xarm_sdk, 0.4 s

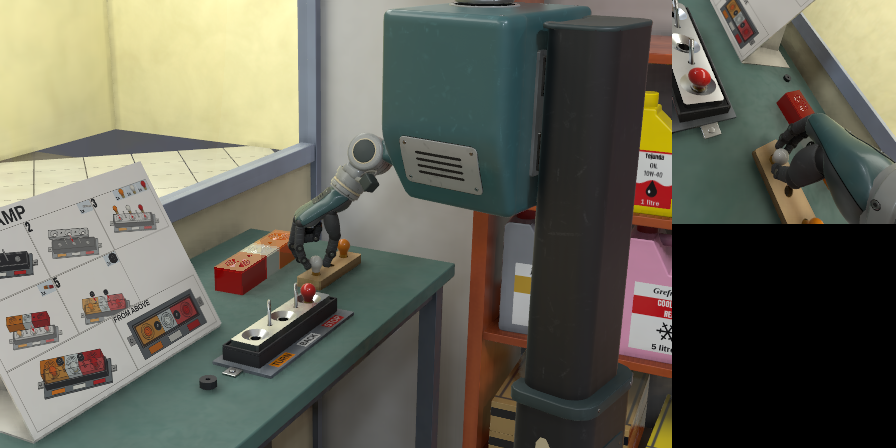R 546 -266 45, 0 0 -100, 68 73 -1, 20, tips 15 29 125, 24 63 126, 6 63 126, -10 40 66, -21 39 60. Base. Camera -529 954 636, 61 -73 -30, -77 -64 0
arm.set_servo_cartesian([545.9, -266.3, 45.2, -179.7, 0.0, 136.9])
arm.set_gripper_position(174)
arm.move_thumb(15.2, 28.7, 124.7)
arm.move_index(24.2, 63.4, 125.6)
arm.move_middle(5.9, 63.2, 126.1)
arm.move_ring(-9.7, 39.8, 65.7)
arm.move_little(-21.4, 39.0, 59.7)
base.move(0.0, 0.0, 0.0)

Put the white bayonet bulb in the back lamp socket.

arm.set_servo_cartesian([545.6, -266.8, 55.5, -179.7, 0.0, 136.9])
arm.set_gripper_position(22)
arm.move_thumb(16.8, 46.2, 118.5)
arm.move_index(23.1, 57.1, 123.6)
arm.move_middle(5.9, 53.9, 122.1)
arm.move_ring(-9.7, 39.9, 62.7)
arm.move_little(-20.4, 39.0, 56.7)
